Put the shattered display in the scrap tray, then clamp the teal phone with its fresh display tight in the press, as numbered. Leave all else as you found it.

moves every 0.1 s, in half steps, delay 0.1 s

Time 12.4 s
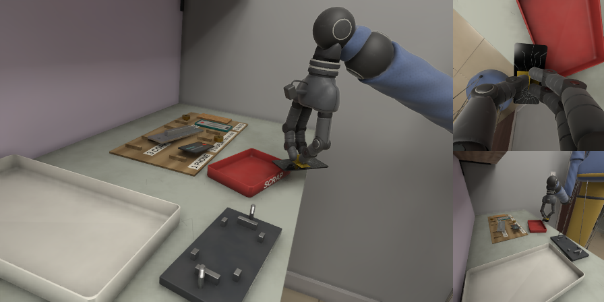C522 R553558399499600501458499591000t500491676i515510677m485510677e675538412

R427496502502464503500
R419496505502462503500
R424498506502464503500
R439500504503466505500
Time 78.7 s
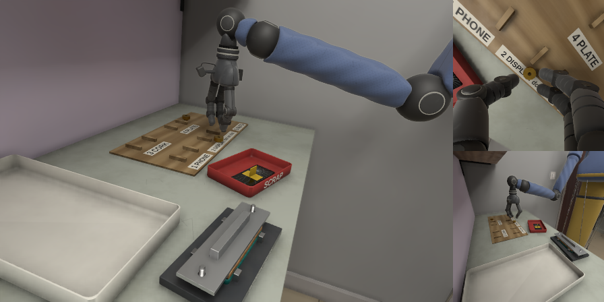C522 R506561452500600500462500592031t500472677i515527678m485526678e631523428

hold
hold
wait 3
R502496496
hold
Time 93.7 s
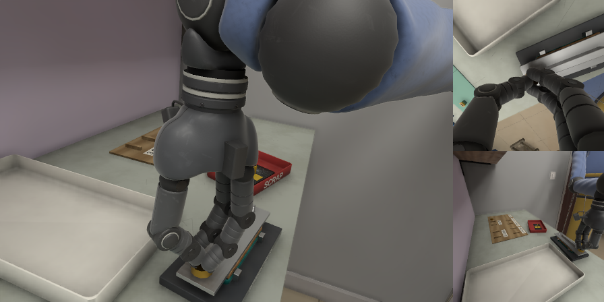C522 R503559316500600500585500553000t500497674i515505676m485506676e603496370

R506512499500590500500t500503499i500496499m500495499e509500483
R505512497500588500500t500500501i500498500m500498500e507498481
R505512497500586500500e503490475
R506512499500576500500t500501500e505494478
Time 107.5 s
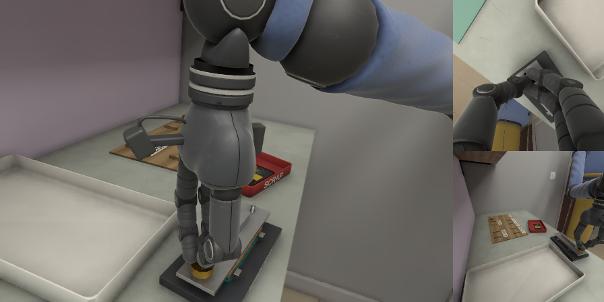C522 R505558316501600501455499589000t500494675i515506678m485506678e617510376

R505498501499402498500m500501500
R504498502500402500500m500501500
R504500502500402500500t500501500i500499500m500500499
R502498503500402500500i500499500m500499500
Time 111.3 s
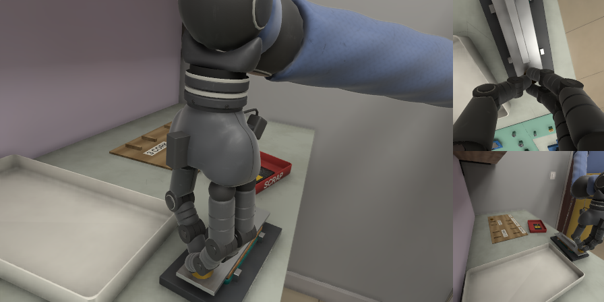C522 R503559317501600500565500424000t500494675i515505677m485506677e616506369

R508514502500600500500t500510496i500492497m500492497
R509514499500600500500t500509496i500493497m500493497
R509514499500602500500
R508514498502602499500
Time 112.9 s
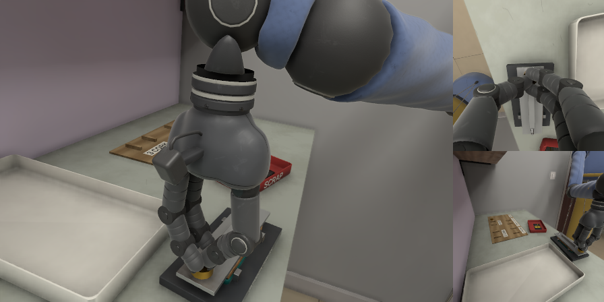C522 R505560316501600500422501562000t500495675i515504677m485504677e614507376

R498514497502600499500
R498514497502602499500
R499514498503600501500t500509496i500493497m500493497
R499514498503600501500t500508497m500494498
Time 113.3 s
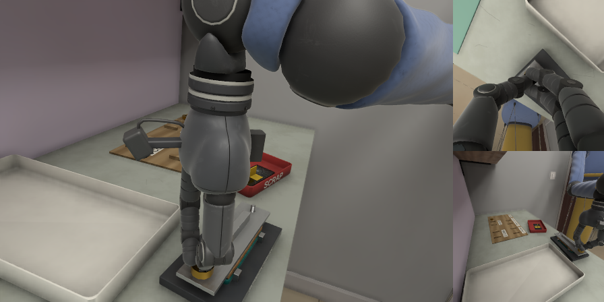C522 R504560316501600500486500599000t500495675i515505677m485505677e609502373

R498514501500596500500
R499514503500592500500t500508496i500492497m500493497
R501514502503588501500t500507497i500493498e494484475
R501514502503588501500e504496484
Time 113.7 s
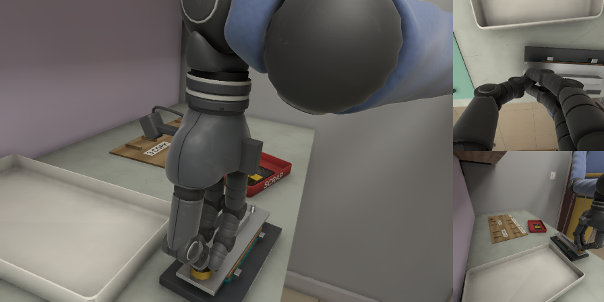C522 R504560316501600499554500584000t500496675i515505677m485505677e604496370

R502514503502588499500t500509496i500492497m500492497e510500485
R502514503500588500500e510502485
R503514505500588500500t500508496e508502486
R505514504500588500500e504498484
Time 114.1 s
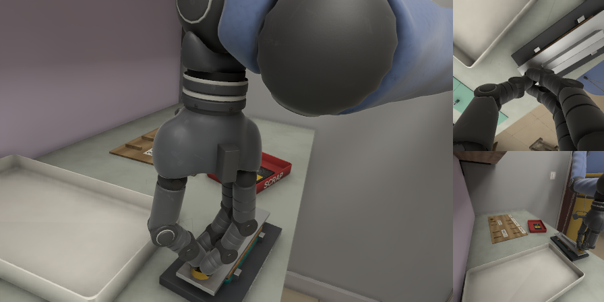C522 R503560316501600500594499534000t500496675i515505677m485506677e603495369

R505514504500588500500t500509496e505494481
R507514503500580500500i500491497m500491497e507498484
R505514501502568499500t500510495e512506488
R505514501502542499500e514508489
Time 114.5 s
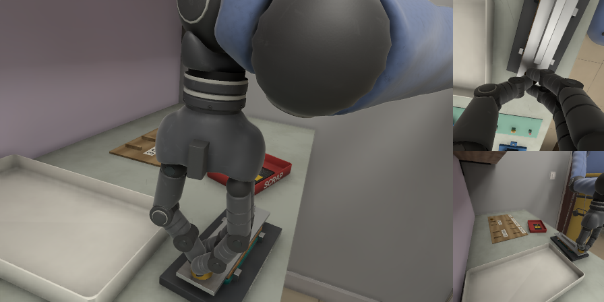C522 R503560317500600500596500473000t500496675i515505677m485505677e602494369

R505514501500516500500t500509496i500492497m500492497
Rt500508496
hold
R504512500
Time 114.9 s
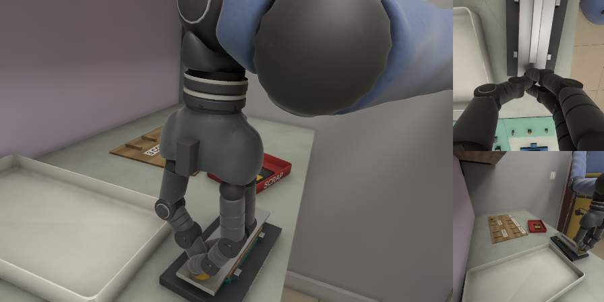C522 R503560317501600500589500455000t500496675i515505677m485505677e602495370

R504502500500498500500t500503498i500497499m500497499
R504488502500494500500t500490501i500510501m500509501e504512519
R501478525500492500500t500480502i500517501m500517501e505524546
R496472556500490500500t500479502i500517501m500517501e502524564
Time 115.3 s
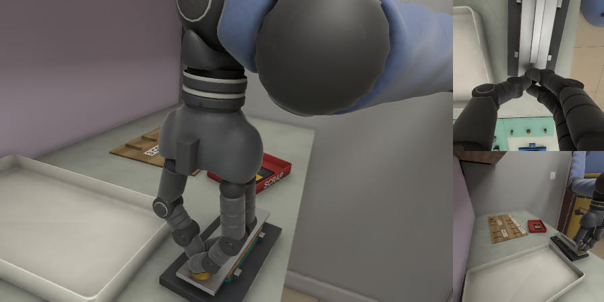C522 R503559318501600501591499458000t500491675i515508677m485508677e602496372

R492480591498488501500t500485501i500515501m500515501
R488488612498486501500
R486496620500486500500
R483498623500486500500
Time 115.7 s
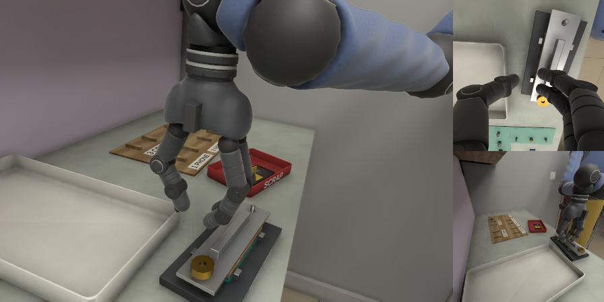C522 R500556338500600500594500467030t500473676i515525678m485525678e603502391

R482498625500484500500
R483500627500484500500
R484500629502484499500
R485496626502482499500
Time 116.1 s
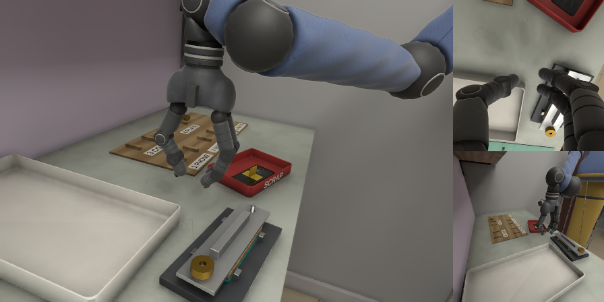C522 R496556366500600500598500478031t500473676i515526678m485526678e605506407

R484498629501482502500
R483500627501482502500
R483498627501480502500
R485496626503480501500
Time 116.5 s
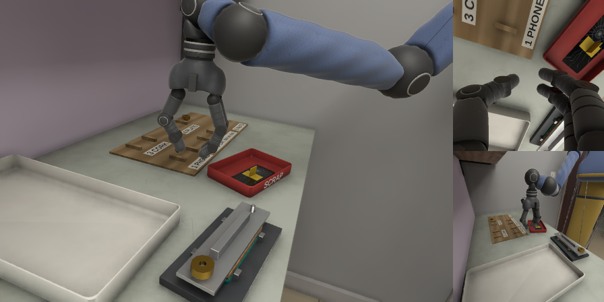C522 R492556394500600500600500492031t500473676i515526678m485526678e607508419

R485498626503482501500
R485498626501482502500
R483498627501482502500
R485496626503482501500
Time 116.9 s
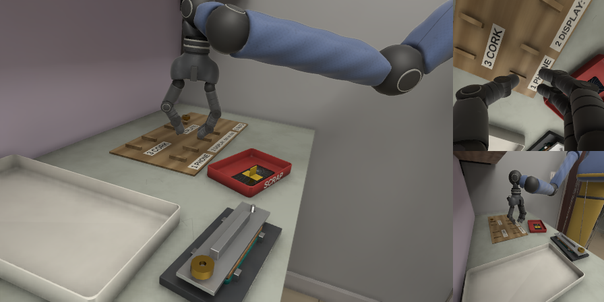C522 R488557422500600499600500507031t500473676i515526678m485526678e608508427

R483496627503482501500
R483498627503482501500
R484496624501484502500
R485494626501486502500
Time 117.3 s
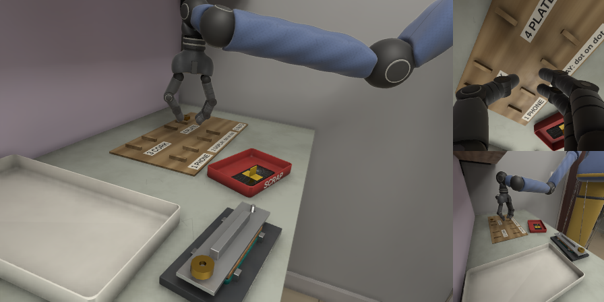C522 R483557450501600500598499520031t500473676i515526678m485526678e606505434

R485496626503486501500
R483496627503486501500
R483496623502488503500
R485498614502488503500
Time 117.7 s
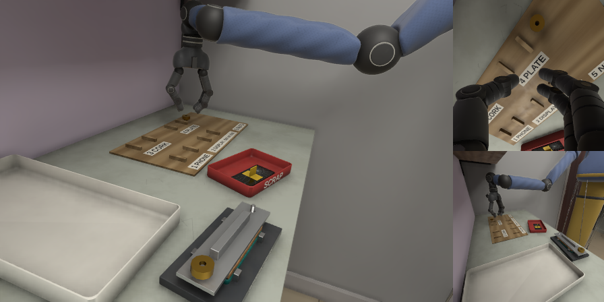C522 R479557478501600499595500530031t500473676i515526678m485526678e600498440

R487502599504490502500
R491504578503492501500
R495512545
R497514518
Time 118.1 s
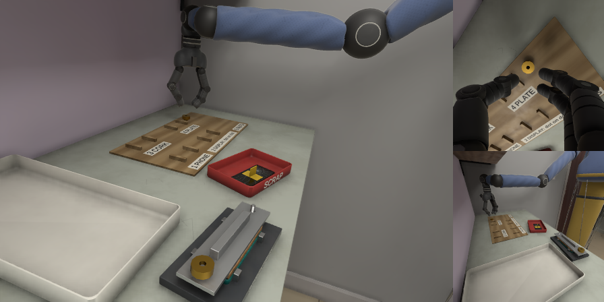C522 R476559498501600499593500537031t500473676i515526678m485526678e593489447

R503514501
R503504498
hold
hold
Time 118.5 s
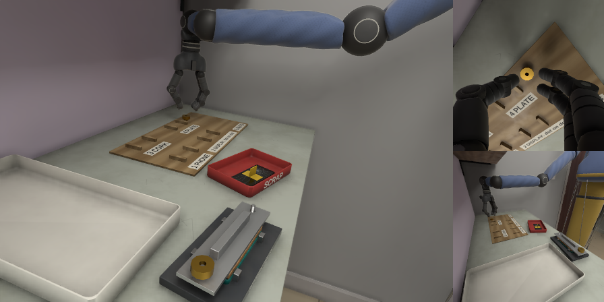C522 R476562499500600500593500537031t500473676i515526678m485526678e592488447

hold
R498508497
R494520494
R496526493501498502500
R500528496
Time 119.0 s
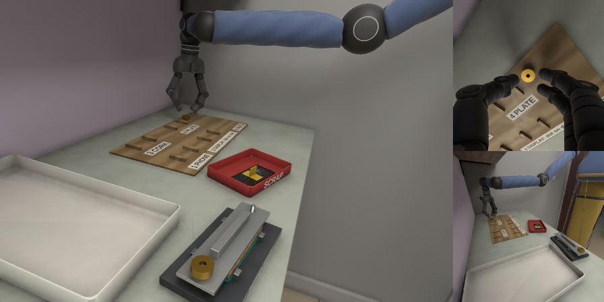C522 R475565499500600500593500537031t500473676i515526678m485526678e591486446

R503524498e489486502
R503514498e490486503
R503506498e489486505
hold
